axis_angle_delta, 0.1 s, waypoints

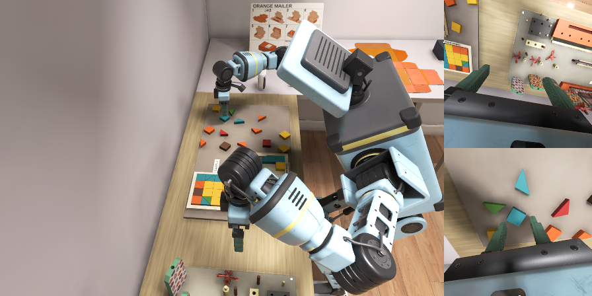R 578 -332 873, 0 0 -100, -10 99 1, 47. L 451 435 1124, 0 0 -100, 0 100 0, 110. Base. Camera 418 873 1831, 11 -70 -70, -99 -11 -4

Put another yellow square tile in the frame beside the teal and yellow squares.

right position: 3.0 -4.2 0.0; rotation: -0.07 -0.05 -1.00 6.3
left position: 0.0 -0.1 0.1
